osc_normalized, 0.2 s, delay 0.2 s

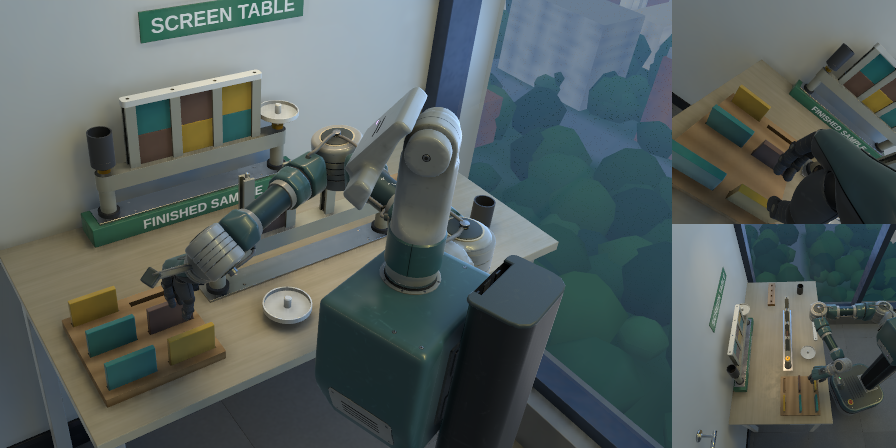R 488 22 151, 2 0 -100, 95 -30 2, 24, tips 15 27 124, 24 66 126, 7 66 126, -10 40 66, -21 40 59. Base. Camera -298 678 1073, 47 -67 -58, -78 -62 7

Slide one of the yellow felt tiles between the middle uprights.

[-0.002, 0.001, -0.017, 0.000, 0.000, 0.000, 0.50, 0.000, 0.000, 0.000, 0.000, 0.000, 0.000, 0.000, 0.000, 0.000, 0.000, 0.000, 0.000, 0.000, 0.000, 0.000, 0.000, 0.000, 0.000]
